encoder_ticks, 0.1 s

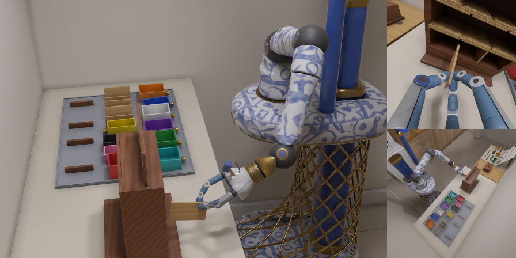R joints -92 60 -23 88 110 -43 58, 397 524 902, 87 8 -48, -1 -98 -18, 0, tips 0 -10 146, 6 3 146, -3 5 142. Torso joints 558. Base. Camera 543 1784 1871, -9 -86 -50, -99 12 -3
997,2732,1790,3048,3295,1562,2705,0,0,-10,146,6,3,146,-3,5,142,558,0,0,2048

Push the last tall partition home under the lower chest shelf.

1002,2733,1790,3043,3295,1563,2701,17,-1,12,131,-20,-12,124,14,-8,127,558,0,0,2048
